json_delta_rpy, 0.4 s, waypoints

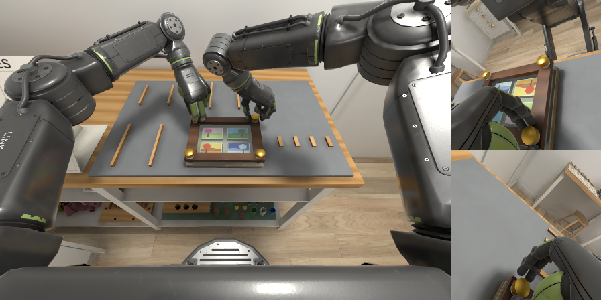R 505 -97 74, 0 -2 -100, 6 -100 2, 26, tips 16 26 125, 23 67 125, 6 66 125, -10 42 56, -22 42 51. L 507 98 75, 0 1 -100, 82 57 0, 25, tips 14 -27 124, 24 -67 126, 7 -68 126, -10 -43 56, -22 -42 51. Base. Head 0 54. Camera 97 0 451, 59 0 -81, 0 -100 0

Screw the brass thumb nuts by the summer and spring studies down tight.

{"right": {"position": {"x": -1.4, "y": -0.2, "z": -0.4}, "rotation": {"roll": 1.1, "pitch": 0.7, "yaw": 45.6}, "grip": 0.32, "thumb": {"thumb_x": -0.1, "thumb_y": -1.3, "thumb_z": -0.7}, "index": {"index_x": 0.1, "index_y": 2.2, "index_z": 0.1}, "middle": {"middle_x": 0.0, "middle_y": 3.6, "middle_z": -0.7}, "ring": {"ring_x": 0.1, "ring_y": -2.1, "ring_z": 5.3}, "little": {"little_x": 0.9, "little_y": -2.4, "little_z": 6.9}}, "left": {"position": {"x": -2.1, "y": 1.7, "z": -0.5}, "rotation": {"roll": 0.1, "pitch": -0.4, "yaw": 45.7}, "grip": 0.30, "thumb": {"thumb_x": 0.9, "thumb_y": 2.2, "thumb_z": 0.0}, "index": {"index_x": 0.2, "index_y": -1.5, "index_z": 0.2}, "middle": {"middle_x": 0.4, "middle_y": -1.3, "middle_z": 0.2}, "ring": {"ring_x": 0.0, "ring_y": 2.0, "ring_z": 4.0}, "little": {"little_x": 0.9, "little_y": 2.0, "little_z": 5.1}}, "base": {"forward": -0.1, "left": 0.0, "turn_left": 0.0}, "head": {"pan": 0.1, "tilt": 0.0}}
